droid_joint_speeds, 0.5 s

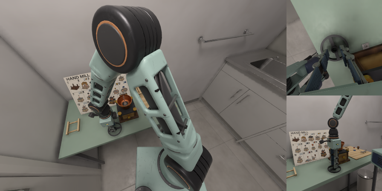R joints -45 32 14 122 -16 28 -33, 250 340 48, 0 0 -100, 97 24 0, 38. Torso joints 379. Base. Camera -3 135 690, 64 0 -77, 0 -100 0

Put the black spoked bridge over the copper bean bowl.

[-0.06, 0.08, -0.06, 0.01, -0.06, -0.10, 0.05, 0.73, 0.000, 0.000, 0.000, 0.000]
